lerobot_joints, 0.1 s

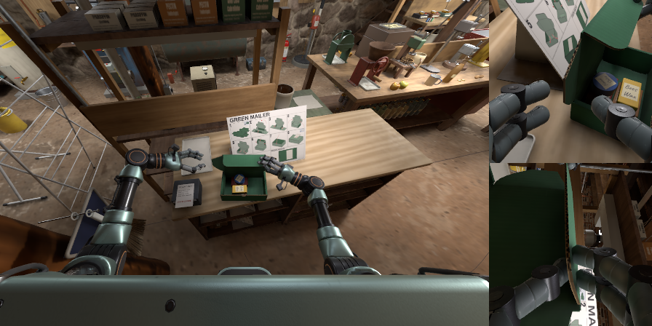R joints 7 6 75 105 -63 -109, 561 -76 1043, 49 87 8, -14 -1 99, 0, tips 0 -6 144, 12 8 146, -12 10 147. L joints 13 23 87 80 -75 20, 564 195 1048, 36 -81 -47, -91 -41 0, 34, tips 0 26 145, 12 -25 147, -12 -25 147. Torso joints 865. Base. Head 0 53. Camera 125 1 1619, 60 0 -80, 0 -100 0
{"right_j1.pos": 6.9, "right_j2.pos": 5.5, "right_j3.pos": 74.6, "right_j4.pos": 104.8, "right_j5.pos": -63.2, "right_j6.pos": -108.5, "right_grip.pos": 0, "right_thumb_x.pos": 0.0, "right_thumb_y.pos": -5.7, "right_thumb_z.pos": 144.4, "right_index_x.pos": 11.5, "right_index_y.pos": 7.7, "right_index_z.pos": 146.0, "right_middle_x.pos": -11.5, "right_middle_y.pos": 9.8, "right_middle_z.pos": 147.0, "left_j1.pos": 12.7, "left_j2.pos": 23.2, "left_j3.pos": 86.6, "left_j4.pos": 80.2, "left_j5.pos": -75.2, "left_j6.pos": 19.6, "left_grip.pos": 27, "left_thumb_x.pos": 0.0, "left_thumb_y.pos": 26.1, "left_thumb_z.pos": 145.4, "left_index_x.pos": 11.5, "left_index_y.pos": -24.8, "left_index_z.pos": 146.8, "left_middle_x.pos": -11.5, "left_middle_y.pos": -25.0, "left_middle_z.pos": 146.6, "t1.pos": 865.4, "forward.pos": 0.0, "left.pos": 0.0, "turn_left.pos": 0.0, "pan.pos": 0.0, "tilt.pos": 53.1}

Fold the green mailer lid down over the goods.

{"right_j1.pos": 10.4, "right_j2.pos": 5.1, "right_j3.pos": 64.5, "right_j4.pos": 111.6, "right_j5.pos": -67.6, "right_j6.pos": -125.6, "right_grip.pos": 0, "right_thumb_x.pos": 0.0, "right_thumb_y.pos": 10.7, "right_thumb_z.pos": 135.3, "right_index_x.pos": 11.5, "right_index_y.pos": -9.1, "right_index_z.pos": 137.6, "right_middle_x.pos": -11.5, "right_middle_y.pos": -10.8, "right_middle_z.pos": 137.3, "left_j1.pos": 12.9, "left_j2.pos": 23.1, "left_j3.pos": 86.4, "left_j4.pos": 80.1, "left_j5.pos": -75.3, "left_j6.pos": 19.6, "left_grip.pos": 27, "left_thumb_x.pos": 0.0, "left_thumb_y.pos": 26.4, "left_thumb_z.pos": 145.4, "left_index_x.pos": 11.5, "left_index_y.pos": -25.1, "left_index_z.pos": 146.9, "left_middle_x.pos": -11.5, "left_middle_y.pos": -25.3, "left_middle_z.pos": 147.0, "t1.pos": 865.0, "forward.pos": 0.1, "left.pos": -0.1, "turn_left.pos": 0.0, "pan.pos": -0.1, "tilt.pos": 53.1}
